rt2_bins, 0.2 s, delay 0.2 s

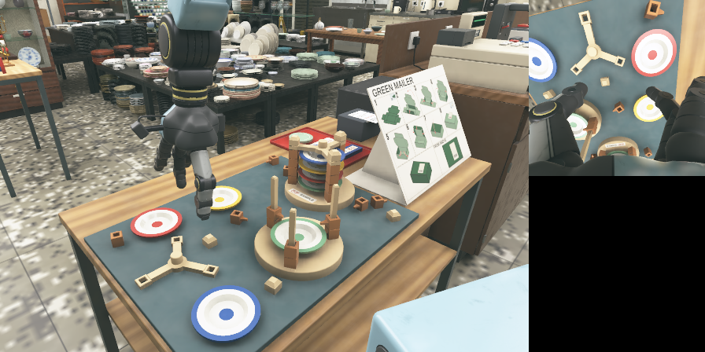R 668 278 126, -2 9 -100, 98 18 -1, 103, tips 0 -64 176, 30 123 159, 0 63 178, -30 122 159. Camera 54 342 480, 83 -29 -47, -33 -94 0

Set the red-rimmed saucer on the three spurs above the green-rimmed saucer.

0 145 143 116 128 128 108 48 128 128 128 128 128 128 128 128 128 128 128 128
